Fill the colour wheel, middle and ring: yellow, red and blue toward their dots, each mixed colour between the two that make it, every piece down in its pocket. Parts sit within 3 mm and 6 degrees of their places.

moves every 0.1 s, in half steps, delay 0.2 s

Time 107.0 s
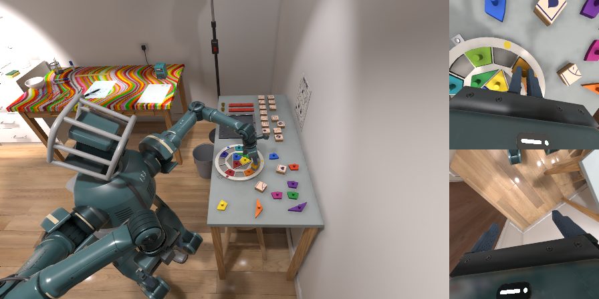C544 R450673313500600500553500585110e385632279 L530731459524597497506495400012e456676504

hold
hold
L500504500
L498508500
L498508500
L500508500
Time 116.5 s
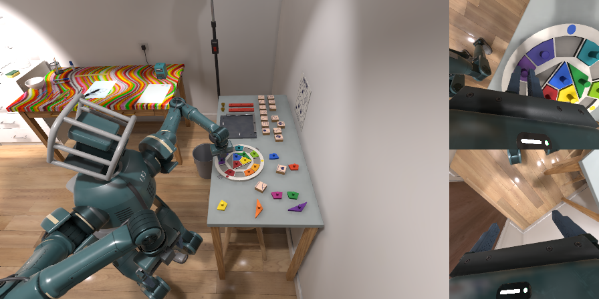C544 R450674313500600500553500585110e384632279 L484737472495598517596500528024e430673511

L500496500
L500476500
L502456498e500510500
L508460485498502500500
L520476467498506500500
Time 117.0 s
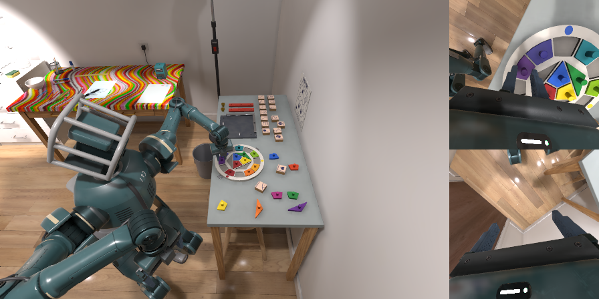C544 R450673313500600500553500585110e384632279 L485731472496598517596499528028e430674511

L536488440498512500500
L547496419496516499500
L552500410494518499500
L552500410494518499500
L553500407494518499500
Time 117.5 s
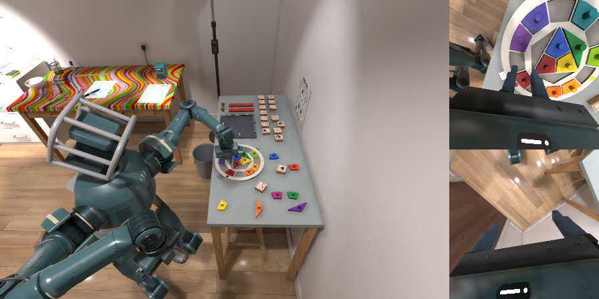C544 R450674313500600500553500585110e384632279 L495728455498599514599500516028e450676506

L553500407492518499500
L554500409492516499500
L554500409494516499500
L553500407494518499500
L553500407494518499500e567504430
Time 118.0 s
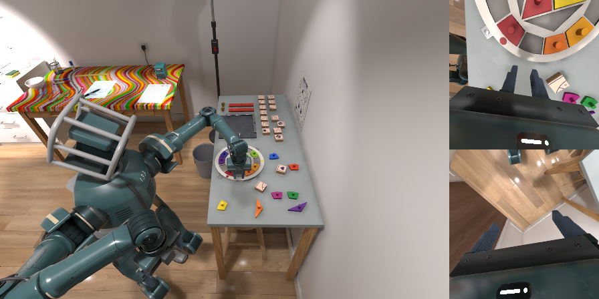C544 R450673313500600500553500585110e384632279 L510728429500600508600500500028e475679491

L552500410494518499500e559500429
L552500410492518499500e552502426
L549504416492516501500e546504425
L542508429494514501500
L530516453496510499500
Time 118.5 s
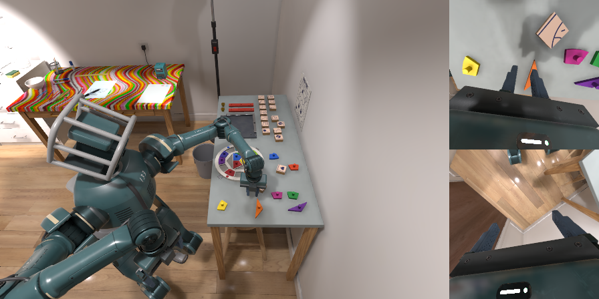C544 R450674313500600500553500585110e384632279 L524729404499600502599501483028e491680470

L515522478
L503516493
L500506500
hold
hold
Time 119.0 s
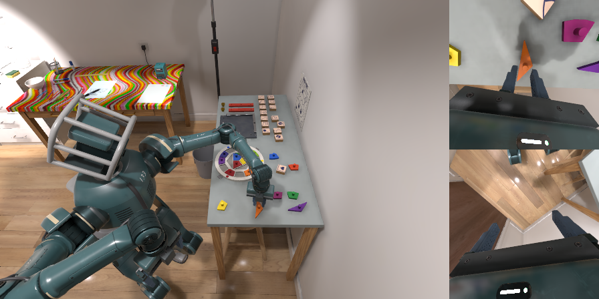C544 R450673313500600500553500585110e384632279 L528732397500600500598500478028e494682464

L502516502
L502530502500500500494
L502532502
L500526502
L500514500
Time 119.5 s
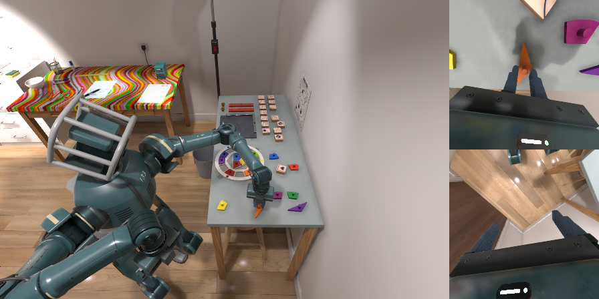C544 R450674313500600500553500585110e384632279 L528737398500600500598500478022e494684464

hold
hold
L500500500500500500478
hold
hold
hold
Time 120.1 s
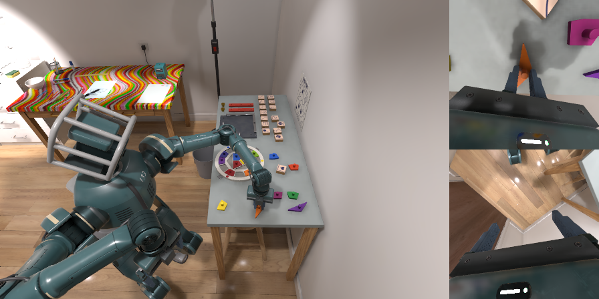C544 R450673313500600500553500585110e384632279 L528739398500600500598500478016e494684464

hold
hold
L500482500
L500464502500502500500
L498448514500506500500
L492442531502512502500
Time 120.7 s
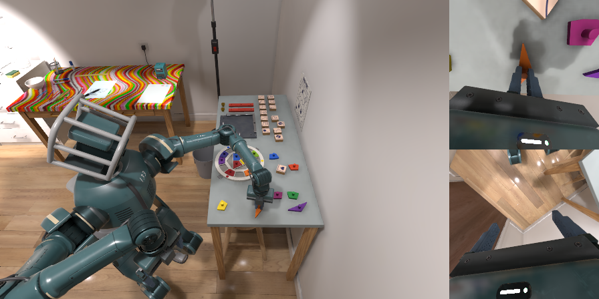C544 R450674313500600500553500585110e384632279 L528737398500600500598500478012e494683464

L487456552504522501500
L486478569505528503500
L485492577503532504500
L483500581503534504500
L481502581505532503500
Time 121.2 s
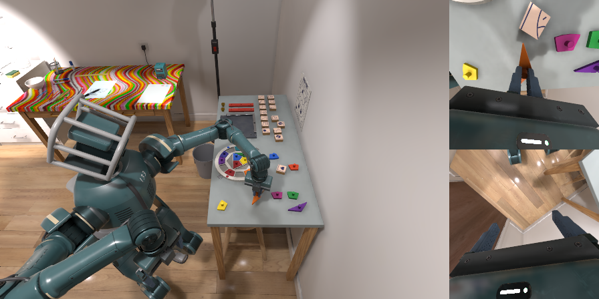C544 R450674313500600500553500585110e384632279 L526726411499600502592502460012e488680476

L483500579505532503500
L483500579505534505500
L483500581505534505500
L483500581503532506500
L483500579503532506500
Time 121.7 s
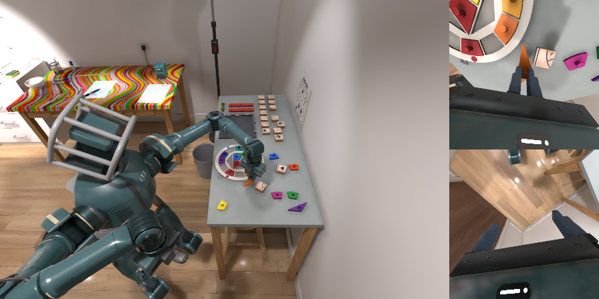C544 R450673313500600500553500585110e384632279 L521726431497600506576506436012e479679487

L483500579503534504500
L485504577503532504500
L485516567503528506500
L489530552503522504500
L496532529502512502500
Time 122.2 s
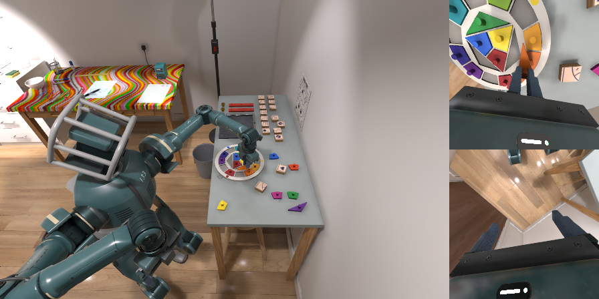C544 R450673313500600500553500585110e384632279 L516727455494599510550512414012e463677500

L497528508
L500516500
hold
hold
L500504498
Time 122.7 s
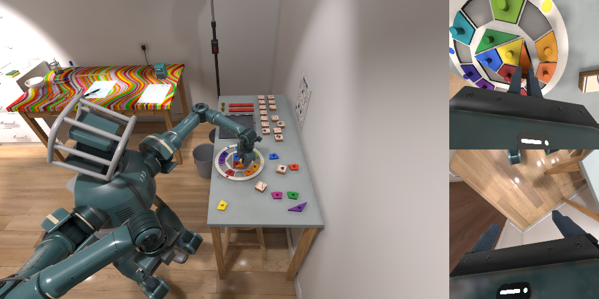C544 R450674313500600500553500585110e384632279 L515733461494599512543514411012e461677502

L498508498
L498510500
L500510500
L502506498
L503502495498500498500
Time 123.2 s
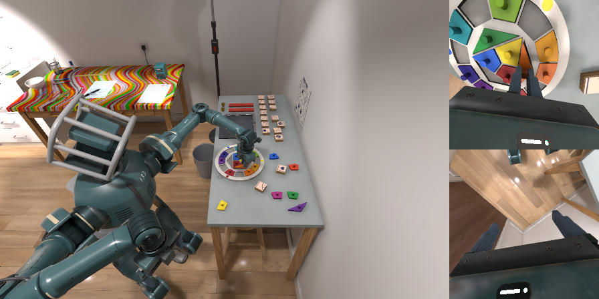C544 R450673313500600500553500585110e384632279 L515735461494599512543514411012e461677502

L502502498491500495500
L498506502485500492500
L498508502485500492500
L498506502489500493500
L500504502493500497500
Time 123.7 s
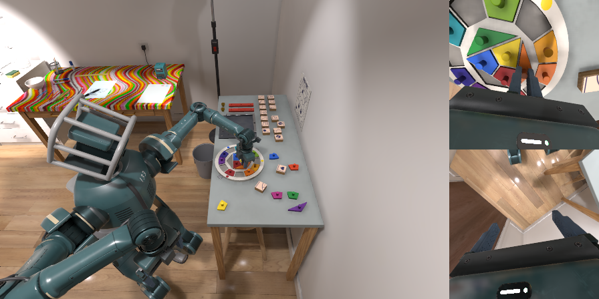C544 R450673313500600500553500585110e384632279 L515737460498600503543503410012e456676504

hold
L500500500
hold
L500500500500500500516
hold
hold
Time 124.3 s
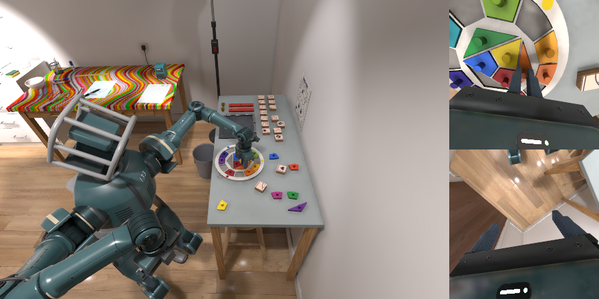C544 R450674313500600500553500585110e384632279 L515737461500600500543500410012e455676505

hold
L500496500
L500476500
L498456498e500508502
L492460485500502500500
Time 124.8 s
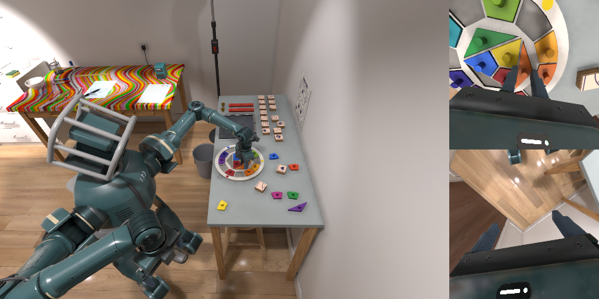C544 R450673313500600500553500585110e384632279 L515735461500600500544500410028e455676505

L483474466
L469486436500504500500
L457494413500506500500
L452500404500508500500
L450502402500508500500
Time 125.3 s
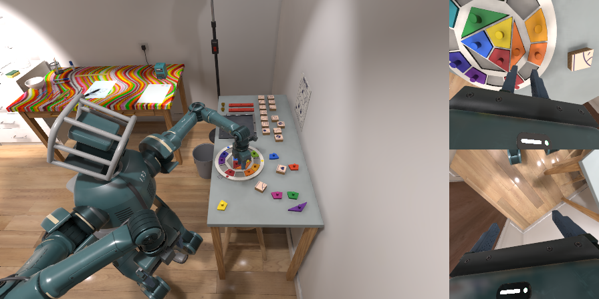C544 R450673313500600500553500585110e384632279 L508728448500600500541500409028e458677503

L450502402500506502500
L452500402500506502500
L452500404498508500500
L452500404498508500500e568504440
Re500496500 L455504410500506500500e567500432
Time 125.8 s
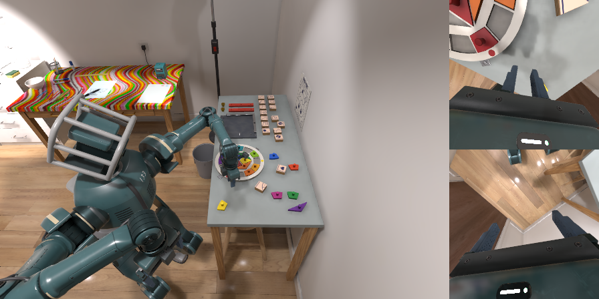C544 R450674313500600500553500585110e385632279 L495728420500600500534500406028e474679492

L461508423500506500500
L475516449
L488522475
L497516492
hold
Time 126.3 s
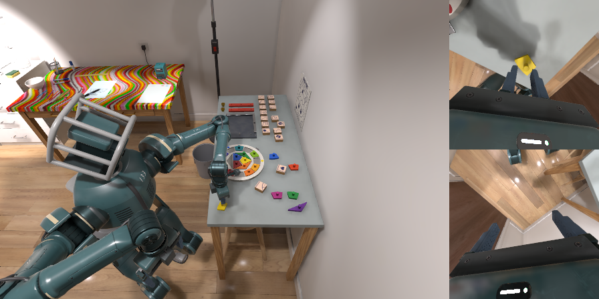C544 R450674313500600500553500585110e384631279 L486732403500600500530500405028e487681477

L500500500
hold
L500502500
L502514500
L504528499500500500494
L502530500
L500524500
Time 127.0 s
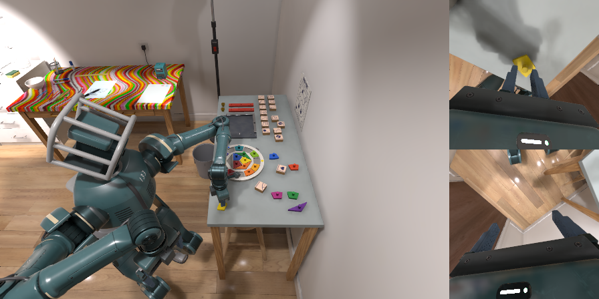C544 R450673313500600500553500585110e384631279 L486735402500600500530500405025e487682477

L498512498
L500504500
hold
L500500500500500500478
hold
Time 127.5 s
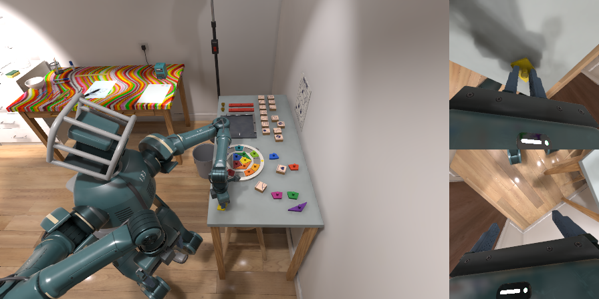C544 R450673313500600500553500585110e384631279 L486739402500600500530500405022e487683477

hold
hold
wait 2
L500480500
L502460502500502500500
L508446513500514500500
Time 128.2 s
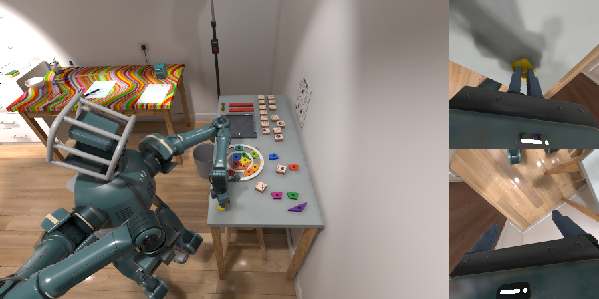C544 R450674313500600500553500585110e384631279 L486738402500600500530500405013e487683477

L516442526498528502500
L525460537498542502500
L533486544498552500500
L535498549498556500500
L534500552498558500500
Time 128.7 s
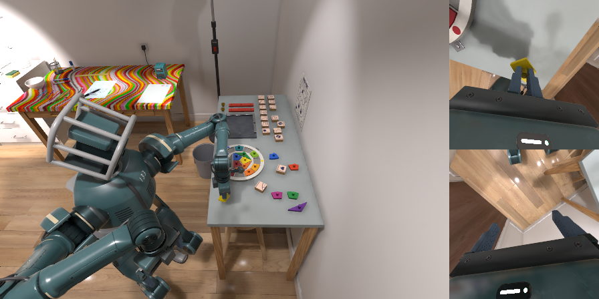C544 R450673313500600500553500585110e384631279 L490726409499600499505499400013e482679484

L533500550498560500500
L535500549496560499500
L535500549496558499500
L535500549498558498500
L535500549498560498500
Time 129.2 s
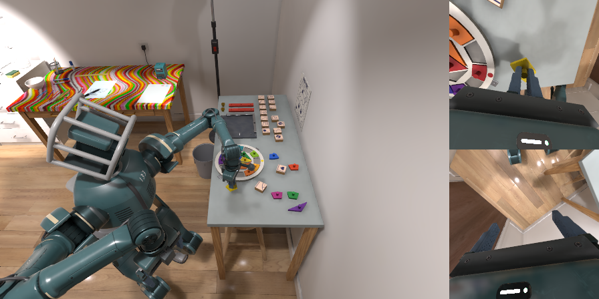C544 R450674313500600500553500585110e384631279 L500726423498600497452496413013e472678494

L533500550496558499500
L533500550496558499500
L533500550496558499500
L535500549495560497500
L535500549495560497500
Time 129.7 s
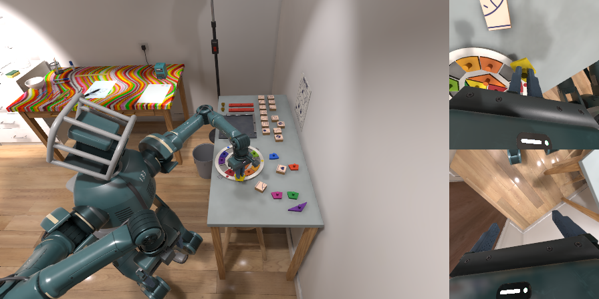C544 R450673313500600500553500585110e384631279 L510726437496600495413494452013e466677499

L533500550497558496500
L535500549495558497500
L535500549495558497500e497504505
L533500550495558497500e500506502
L533500550495560497500e502504502
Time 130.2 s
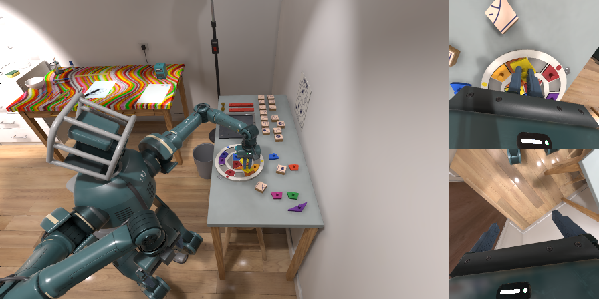C544 R450674313500600500553500585110e384632279 L520726451495600492400495506013e463677500

L535500549495560495500
L535500549495558495500
L533502548495556495500
L530514542495552497500
L525526537495542497500
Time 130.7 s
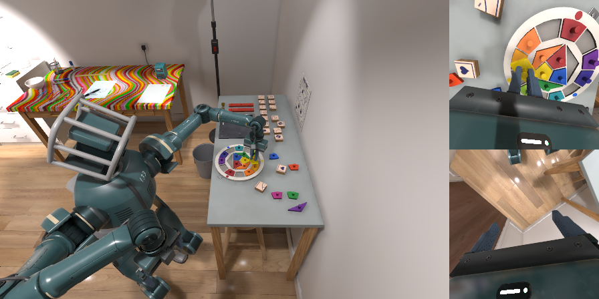C544 R450673313500600500553500585110e384632279 L528726463494599491415500553013e464677500

L513532520498524498500
L505530505
L500518500
L500506500500500498500
hold
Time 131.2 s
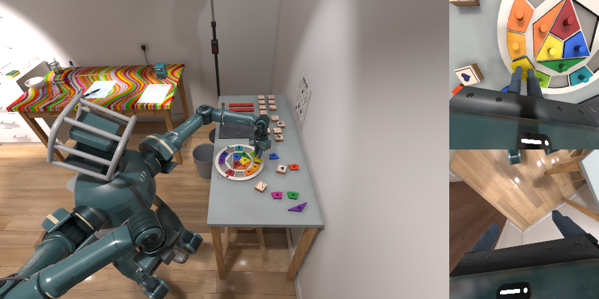C544 R450673313500600500553500585110e384632279 L533732471492599490436503577013e466678498

hold
L498504500
L498508500
L498510500
L500508500
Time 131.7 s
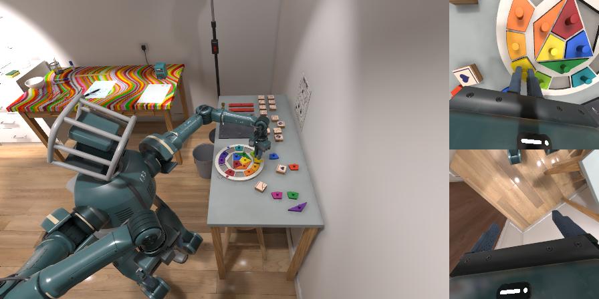C544 R450674313500600500553500585110e384632279 L533734471493599490436504577013e465678499

L503506504
L503504504502500500500
L500504502508500497500
L500506498513500492500
L500508498513500490500
